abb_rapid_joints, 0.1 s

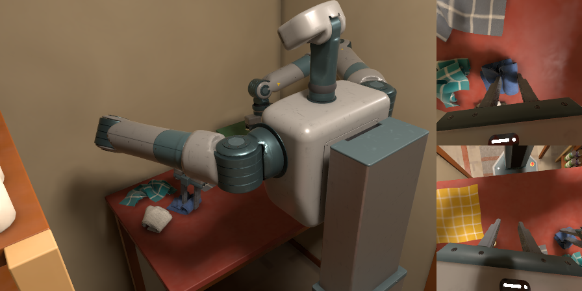R joints 93 41 -104 123 -85 77 -84, 450 -160 191, -17 5 -98, 27 96 0, 50. L joints 88 23 -124 103 -110 60 23, 574 128 25, 13 6 -99, -90 -41 -14, 44. Torso joints 790. Base. Camera -520 660 980, 73 -46 -50, -56 -82 -7
T_ROB_R: MoveAbsJ [93.0,40.8,-103.9,123.4,-84.6,77.4,-83.9], vmax, fine, tool0;
T_ROB_R: g_MoveTo 49.7;
T_ROB_L: MoveAbsJ [88.0,23.4,-124.0,103.0,-110.2,59.8,22.8], vmax, fine, tool0;
T_ROB_L: g_MoveTo 44.5;
Set_torso [790.3];
Set_base [0.0,0.0,0.0];

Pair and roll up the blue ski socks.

T_ROB_R: MoveAbsJ [93.0,40.8,-103.9,123.3,-84.6,77.4,-84.0], vmax, fine, tool0;
T_ROB_L: MoveAbsJ [87.9,23.6,-123.8,101.8,-108.7,59.3,20.9], vmax, fine, tool0;
T_ROB_L: g_MoveTo 38.5;
